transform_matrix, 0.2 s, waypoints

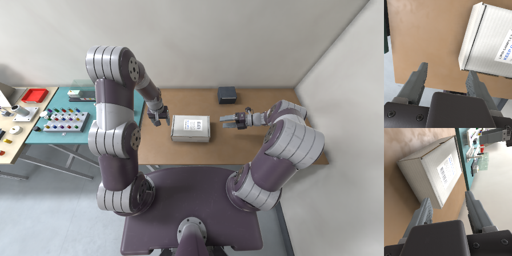R 434 -198 155, 20 89 -42, 10 41 91, 57. L 433 152 173, 0 0 -100, -4 -100 0, 66. Base. Camera 9 -3 850, 49 -2 -87, -3 -100 0
right matrix: -0.975 0.102 0.196 0.434 0.221 0.408 0.886 -0.198 0.011 0.907 -0.420 0.155; gripper: 0.057
left matrix: 0.999 -0.043 0.001 0.433 -0.043 -0.999 0.002 0.152 0.001 -0.002 -1.000 0.173; gripper: 0.066
base: 0.000 0.000 0.000

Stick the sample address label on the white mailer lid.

done
